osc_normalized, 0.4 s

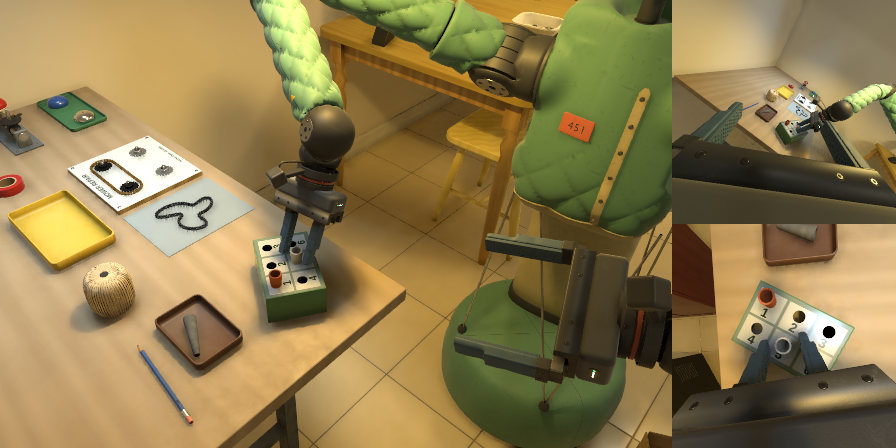R 707 -314 79, 43 1 -90, 3 -100 1, 40. L 830 46 309, 19 -97 -15, -93 -23 27, 110. Camera 1217 155 699, -62 -47 -63, -60 80 0

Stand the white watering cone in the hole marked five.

[-0.062, 0.001, 0.252, 0.000, 0.000, 0.000, 0.27, 0.000, 0.000, 0.000, 0.000, 0.000, 0.000, -1.00]
